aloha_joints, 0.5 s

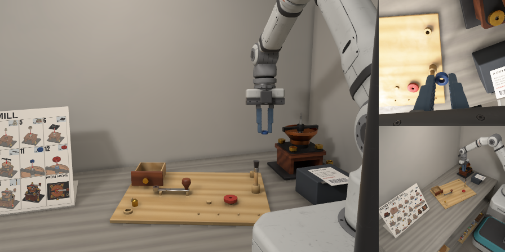R joints 4 39 91 3 62 12, 605 -30 184, -19 7 -98, -31 -95 0, 19. Torso joints 512. Base. Camera -391 449 488, 94 -23 -26, -25 -97 -3
[0.076, 0.679, 1.585, 0.058, 1.076, 0.209, 0.17, 0.512, 0.000, 0.000, 0.000]

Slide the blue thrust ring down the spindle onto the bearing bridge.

[0.228, 0.768, 1.273, 0.015, 1.304, 0.074, 0.13, 0.512, 0.000, 0.000, 0.000]
